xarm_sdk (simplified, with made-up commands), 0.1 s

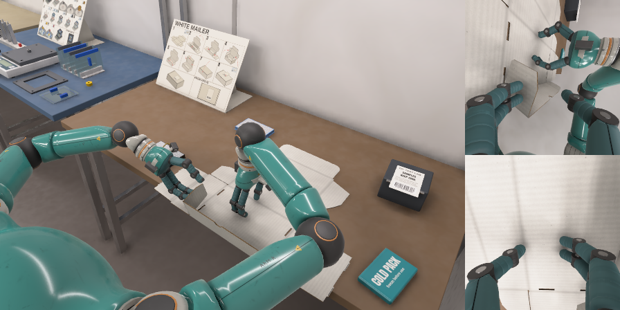R 568 -148 871, 6 -1 -100, -98 17 -6, 53, tips 0 -36 145, 12 35 146, -12 35 146. L 484 -20 945, 4 -90 -44, 1 -44 90, 60, tips 0 39 146, 12 -39 147, -12 -39 146. Base. Camera -74 -439 1577, 70 38 -60, 48 -88 1
right.set_servo_cartesian([568.2, -148.4, 871.4, -176.7, 0.1, -99.9])
right.set_gripper_position(360)
right.move_thumb(0.0, -35.7, 145.2)
right.move_index(11.5, 34.7, 146.5)
right.move_middle(-11.5, 34.8, 146.5)
left.set_servo_cartesian([484.2, -20.2, 945.4, 115.8, -0.3, 2.3])
left.set_gripper_position(408)
left.move_thumb(0.0, 38.8, 145.6)
left.move_index(11.5, -38.6, 146.8)
left.move_middle(-11.5, -38.9, 146.4)
base.move(0.0, 0.0, 0.0)

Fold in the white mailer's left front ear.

right.set_servo_cartesian([566.8, -149.5, 859.8, -176.1, -0.3, -99.8])
right.set_gripper_position(425)
right.move_thumb(0.0, -36.0, 145.2)
right.move_index(11.5, 43.9, 147.6)
right.move_middle(-11.5, 44.9, 147.6)
left.set_servo_cartesian([480.0, -47.5, 945.3, 115.8, -0.3, -5.2])
left.set_gripper_position(395)
left.move_thumb(0.0, 39.2, 145.3)
left.move_index(11.5, -37.3, 146.6)
left.move_middle(-11.5, -37.9, 146.4)
